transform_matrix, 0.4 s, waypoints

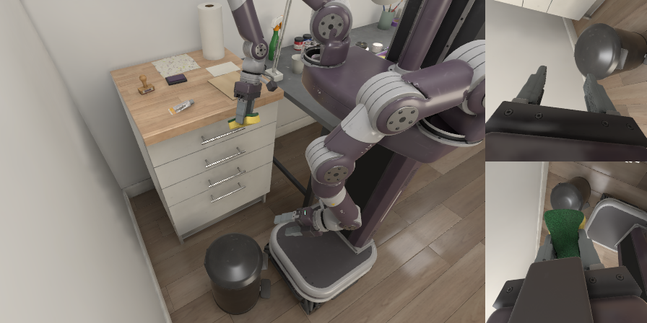R 279 -286 916, 31 18 -93, -83 -43 -36, 39. L 295 6 653, 55 -59 -60, -41 43 -80, 62. Camera 651 356 1455, -35 -61 -71, -86 51 -1
right matrix: 0.470 -0.826 0.311 0.279 -0.883 -0.434 0.181 -0.286 -0.014 -0.359 -0.933 0.916; gripper: 0.039
left matrix: -0.730 -0.408 0.549 0.295 -0.684 0.434 -0.586 0.006 0.001 -0.803 -0.596 0.653; gripper: 0.062

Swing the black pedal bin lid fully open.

right matrix: 0.521 -0.791 0.321 0.247 -0.839 -0.405 0.363 -0.211 -0.157 -0.458 -0.875 0.860; gripper: 0.036
left matrix: -0.730 -0.407 0.549 0.294 -0.684 0.435 -0.586 0.006 0.000 -0.803 -0.596 0.653
